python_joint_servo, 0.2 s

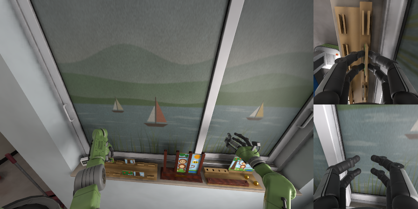R joints 23 -9 54 69 80 -55 48, 701 -274 1265, 94 33 0, 33 -94 0, 25, tips 19 -21 146, 18 20 146, -18 20 146, -18 -20 147. L joints 38 27 42 22 146 110 -61, 531 536 982, 4 0 -100, 98 20 4, 3, tips 19 10 147, 18 -9 147, -18 -9 148, -18 11 148. Torso joints 846. Base. Camera 122 26 1723, 86 25 -45, 28 -96 0
right.servo_j([0.397, -0.151, 0.949, 1.196, 1.400, -0.963, 0.845])
right.gripper.move(0.025)
right.move_thumb(0.019, -0.021, 0.146)
right.move_index(0.018, 0.020, 0.146)
right.move_middle(-0.018, 0.020, 0.146)
right.move_ring(-0.018, -0.020, 0.147)
left.servo_j([0.655, 0.476, 0.742, 0.392, 2.542, 1.921, -1.070])
left.gripper.move(0.003)
left.move_thumb(0.019, 0.010, 0.147)
left.move_index(0.018, -0.009, 0.147)
left.move_middle(-0.018, -0.009, 0.148)
left.move_ring(-0.018, 0.011, 0.148)
torso.move(0.846)
base.move(0.000, 0.000, 0.000)

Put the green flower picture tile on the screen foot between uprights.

right.move_ring(-0.018, -0.020, 0.146)
left.servo_j([0.655, 0.477, 0.740, 0.392, 2.542, 1.919, -1.069])
left.gripper.move(0.000)
left.move_thumb(0.019, 0.001, 0.142)
left.move_index(0.018, 0.007, 0.139)
left.move_middle(-0.018, 0.007, 0.139)
left.move_ring(-0.018, -0.007, 0.139)
